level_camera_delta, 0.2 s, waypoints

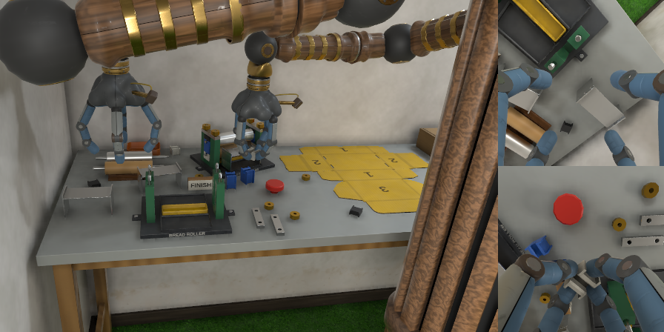R 41 457 1098, 0 100 0, -64 0 -77, 21, tips 0 -19 178, 19 0 178, 0 22 178, -19 0 179. L -283 406 964, 1 100 0, 21 0 -98, 104, tips 0 62 179, 61 0 179, 0 -62 179, -61 0 179. Base. Camera 594, 3 41 91, 100 -6 0

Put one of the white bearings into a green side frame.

R468476459500527500485t500524485i467500477m500465478r534500476 L500500500500500500499t500500500i500500500m500500500r500500500 B500500500
